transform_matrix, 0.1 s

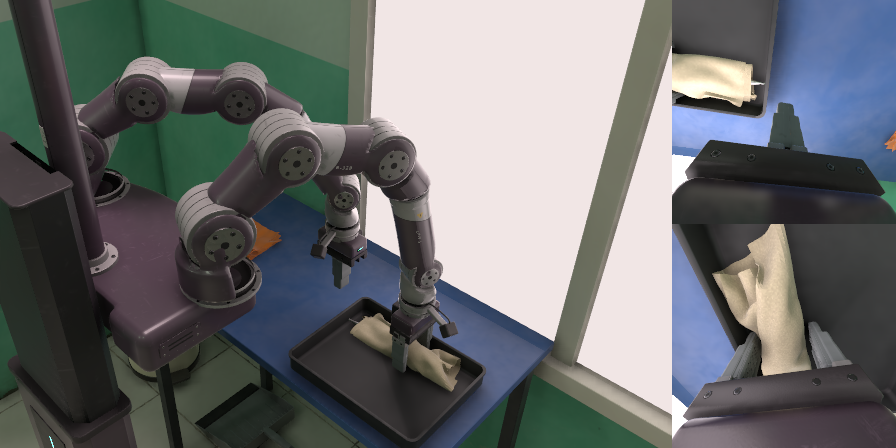R 395 -340 18, 0 0 -100, -100 -2 0, 67. L 400 -142 92, 0 0 -100, -2 100 0, 0. Base. Camera -444 -913 1041, 60 56 -58, 69 -72 1
right matrix: 0.025 -1.000 -0.004 0.395 -1.000 -0.025 0.000 -0.340 0.000 0.004 -1.000 0.018; gripper: 0.067
left matrix: -1.000 -0.016 0.000 0.400 -0.016 1.000 -0.005 -0.142 0.000 -0.005 -1.000 0.092; gripper: 0.000
base: 0.000 0.000 0.000

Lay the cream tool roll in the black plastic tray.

right matrix: 0.025 -1.000 -0.004 0.395 -1.000 -0.025 -0.008 -0.340 0.008 0.004 -1.000 0.018; gripper: 0.064
